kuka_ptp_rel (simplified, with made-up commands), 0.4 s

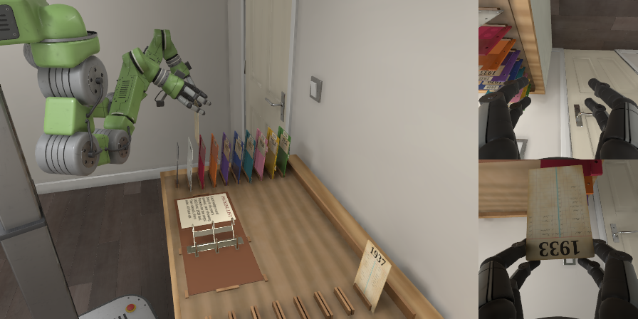R joints -47 -29 87 73 -6 -125 -2, 498 -30 338, 74 -30 -60, 37 93 -1, 74, tips 18 -47 146, 18 43 147, -18 41 147, -18 -39 147. L joints 8 10 50 81 118 165 -5, 591 220 287, 39 -15 -91, 35 94 0, 94, tips 18 55 147, 18 -55 147, -18 -55 147, -18 54 147. Torso joints 794. Base. Camera -48 -1060 719, 50 73 -46, 82 -57 -1

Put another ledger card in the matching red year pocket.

R: PTP_REL {A1 0.17, A2 -0.21, A3 -5.06, A4 -1.61, A5 -3.32, A6 7.09, A7 1.01}
R: GRIP(58.9)
L: PTP_REL {A1 0.09, A2 0.17, A3 -0.27, A4 0.03, A5 0.16, A6 -0.10, A7 0.05}
L: GRIP(94.1)
